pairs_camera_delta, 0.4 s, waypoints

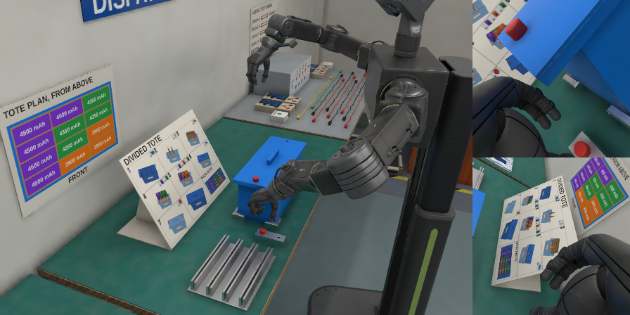R 79 -269 1529, -2 89 46, -80 26 -53, 27, tips 13 20 105, 20 59 105, 6 59 105, -8 33 55, -18 33 50. L 82 170 1290, -2 88 47, 81 28 -51, 35, tips 12 -15 104, 20 -63 105, 5 -63 105, -8 -34 55, -18 -33 50. Base. Camera 839, 2 -88 -47

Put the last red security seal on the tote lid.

R: position x=+0 y=-1 z=+1 rotation rx=+0.2 ry=+0.1 rz=-0.1 grip=-1 thumb thumb_x=+0 thumb_y=+0 thumb_z=+0 middle middle_x=+0 middle_y=+0 middle_z=+0 ring ring_x=+0 ring_y=+0 ring_z=+0 little little_x=+0 little_y=+0 little_z=+0 | L: position x=+0 y=+0 z=+0 grip=-1 thumb thumb_x=+0 thumb_y=+0 thumb_z=+0 little little_x=+0 little_y=+0 little_z=+0 | base forward=+0 left=+0 turn_left=+0.0
